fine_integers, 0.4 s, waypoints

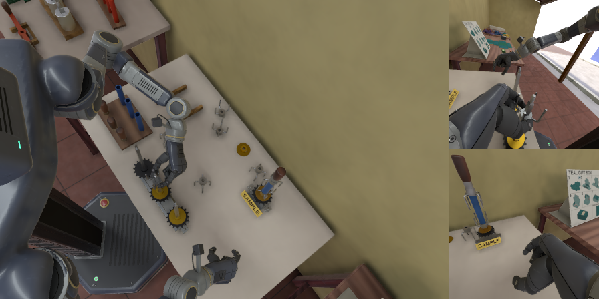R 471 -125 874, 8 55 -83, 99 -15 0, 32, tips 15 14 124, 15 79 126, 7 44 75, -10 40 67, -21 39 60. L 258 93 943, -61 -46 -64, -59 81 -2, 12, tips 16 -29 124, 15 -66 125, 6 -45 63, -10 -43 56, -22 -41 51. Base. Camera 358 -216 1946, 11 38 -92, 99 -3 10
47050,-12528,87361,-20387,-17528,-6184,3194,1474,1435,12441,1509,7899,12550,659,4360,7460,-999,4004,6659,-2146,3898,6003,25785,9348,94327,7026,-21809,3562,1162,1563,-2879,12433,1514,-6585,12513,639,-4499,6261,-1026,-4264,5567,-2186,-4150,5079,0,0,0

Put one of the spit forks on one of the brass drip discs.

47060,-12543,87354,-20385,-17533,-6204,3213,1479,1425,12440,1512,7918,12552,646,4360,7387,-1002,4013,6669,-2139,3873,5965,25811,9308,86101,7044,-21849,3551,0,1805,-4777,11898,1846,-4726,11936,640,-4501,6254,-1061,-4212,5607,-2125,-4102,5135,-17,10,-1
